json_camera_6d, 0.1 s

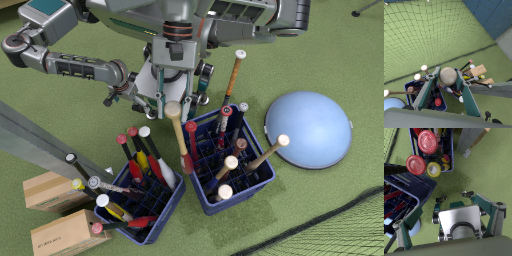R -270 -99 1176, 4 39 92, -93 -33 18, 144. L -47 -40 643, -9 87 48, -98 -16 11, 44. Camera 1837, -4 -39 -92
{"right": {"position": [-0.270, -0.099, 1.176], "rotation": [-0.377, 0.860, -0.344, -0.925, -0.334, 0.180], "gripper": 0.144}, "left": {"position": [-0.047, -0.040, 0.643], "rotation": [-0.175, 0.461, -0.870, -0.981, -0.159, 0.113], "gripper": 0.044}}

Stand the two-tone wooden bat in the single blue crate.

{"right": {"position": [-0.270, -0.099, 1.176], "rotation": [-0.377, 0.860, -0.343, -0.925, -0.334, 0.180], "gripper": 0.144}, "left": {"position": [-0.093, -0.010, 0.678], "rotation": [-0.247, 0.439, -0.864, -0.957, -0.249, 0.147], "gripper": 0.035}}
